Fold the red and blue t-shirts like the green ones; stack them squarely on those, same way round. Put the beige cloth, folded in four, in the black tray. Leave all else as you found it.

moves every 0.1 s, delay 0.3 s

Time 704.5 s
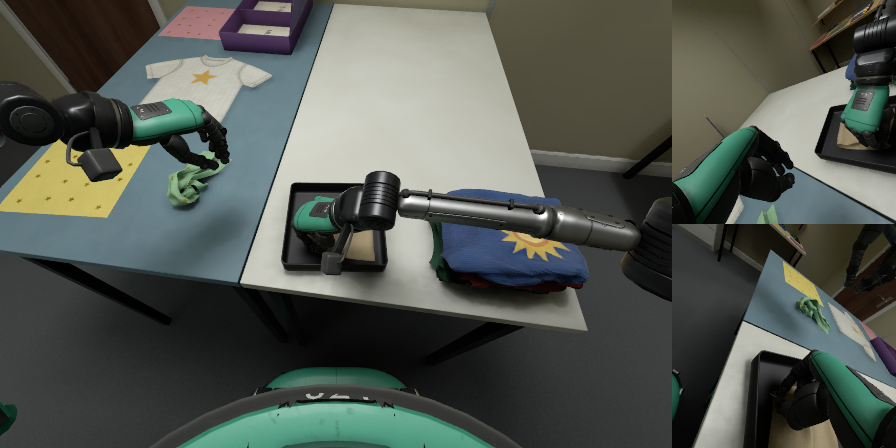C558 R488624314499600501412499547000t514538622i517550622m507544567r490540559l479540554e591564279 L448586334519597518431526432003t515462624i521444626m504444625r487443621l472442609e374549241 E500551

Rt501497501i500501501m500499504r500500503l500499503
R500500499i500502501m500500503r500499503l501499503
R500498499m500500503r500499503l501499503
R500496499
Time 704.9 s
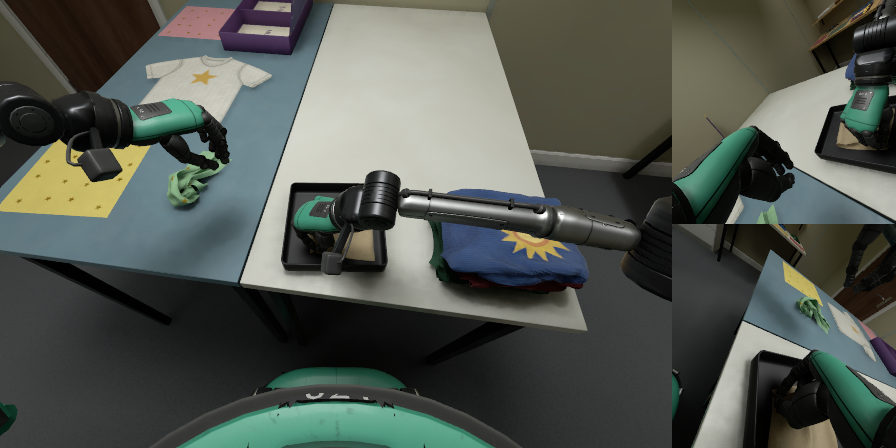C558 R488624314499600501412499547000t514538623i517553624m507544567r490542560l478541554e591564280 L448586334519597518431526432003t515462624i521444626m504444625r487443621l472442609e374549241 E500551

R500495500m500500502r500500502
R500496500t500498501i499506501m499500504r500500502l500500502
Rt500495500i499508500r500500502
R500499500t500495500i499507500r500500502l500500502
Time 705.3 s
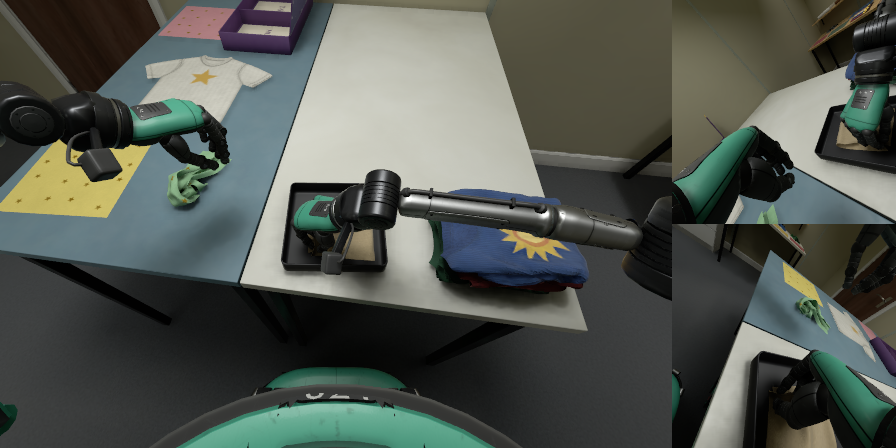C558 R488623314499600501412499547000t515536624i517555625m507544571r490540563l479539557e591564279 L448586334519597518431526432003t515462624i521444626m504444625r487443621l472442609e374549241 E500551

Rt500497500
hold
hold
hold
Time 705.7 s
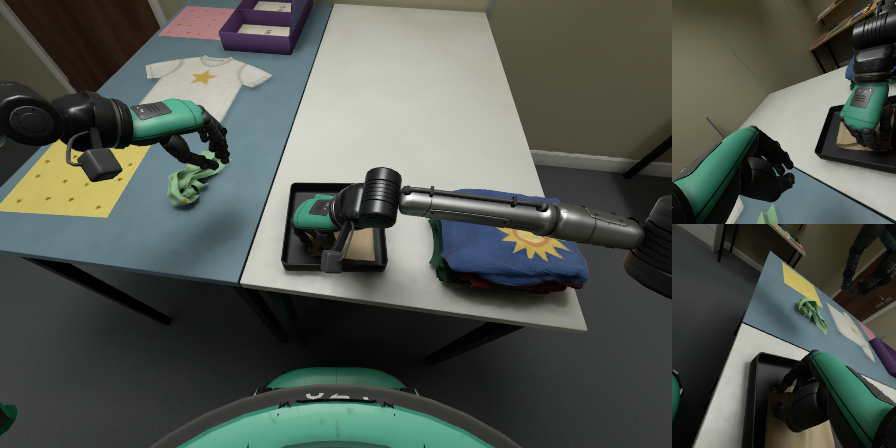C558 R488622314499600501412499547007t515531624i516562625m506544575r490540565l479539559e591564280 L448586334519597518431526432003t515462624i521444626m504444625r487443621l472442609e374549241 E500551

Rt500497500i499503500
Rt500492500i499509500
Rt500488500i499512500
Rt500491500i500510500
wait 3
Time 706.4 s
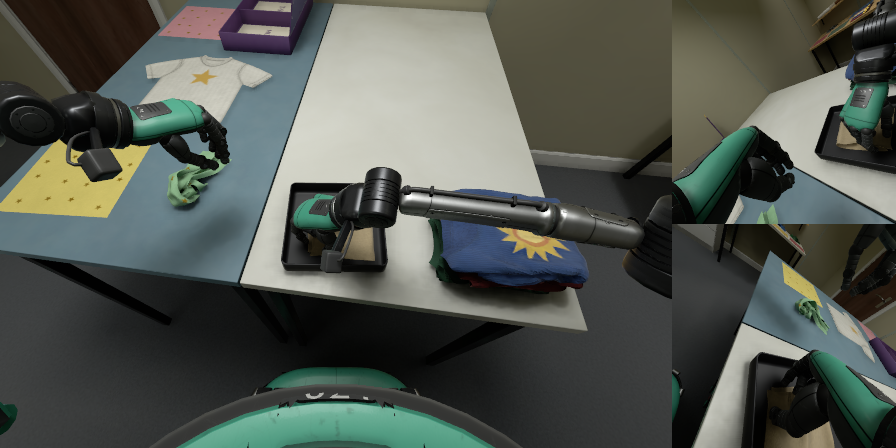C558 R488622314499600501412499547023t515520624i515573625m506544575r490541566l479539560e591564280 L448586334519597518431526432003t515462624i521444626m504444625r487443621l472442609e374549241 E500551

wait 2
R500498500
R500496500
R500493500
R500492500
R500491500
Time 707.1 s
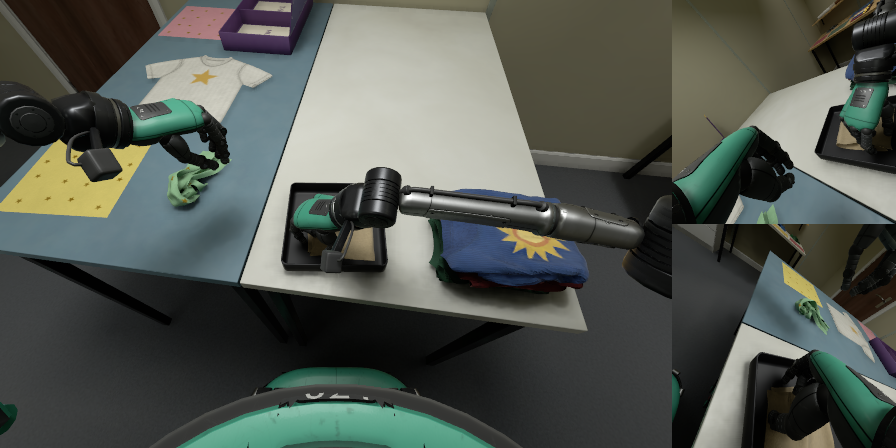C558 R488622314499600501412499547026t515519624i515575625m506544575r490541566l479539560e591564280 L448586334519597518431526432003t515462624i521444626m504444625r487443621l472442609e374549241 E500551

R500491500
R500491500
R501491500
R501492500
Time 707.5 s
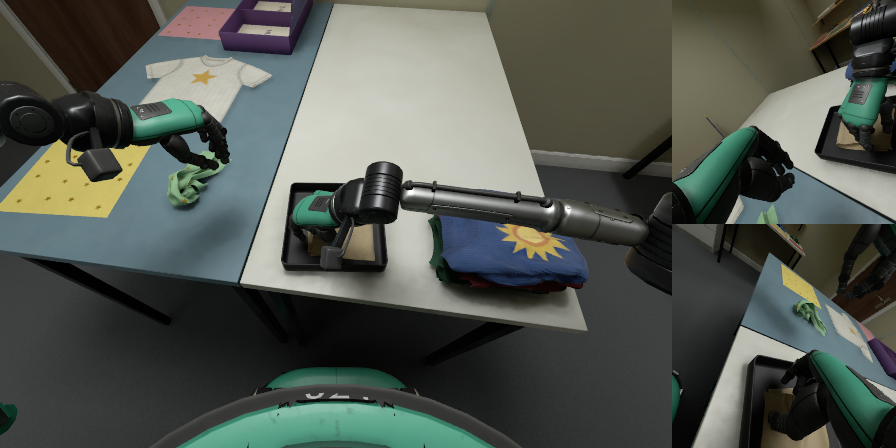C558 R488619314499600501412499547026t515519624i515575625m506544575r490541566l479539560e591563280 L448586334519597518431526432003t515462624i521444626m504444625r487443621l472442609e374549241 E500551

R500492500
R500493500
R500495500
R500497500
